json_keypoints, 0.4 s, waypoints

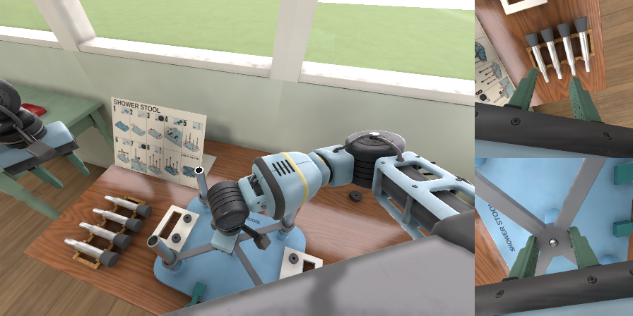R 348 -48 118, 1 -3 -100, -83 56 -2, 43. L 517 298 303, -1 -1 -100, -48 88 0, 45. Base. Camera 171 -19 653, 65 -16 -74, -24 -97 0
{"right": {"points": [347.8, -44.9, 237.6, 374.7, -65.8, 118.2, 322.3, -30.3, 117.0]}, "left": {"points": [518.7, 298.8, 422.5, 501.8, 326.5, 302.5, 533.1, 269.5, 302.6]}, "base": [0.0, 0.0, 0.000]}

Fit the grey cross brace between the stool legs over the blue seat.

{"right": {"points": [347.9, -44.7, 233.2, 370.7, -62.7, 113.8, 326.6, -32.9, 112.7]}, "left": {"points": [519.1, 298.8, 422.7, 502.0, 326.8, 302.8, 533.2, 269.7, 302.6]}, "base": [0.3, -0.3, 0.001]}
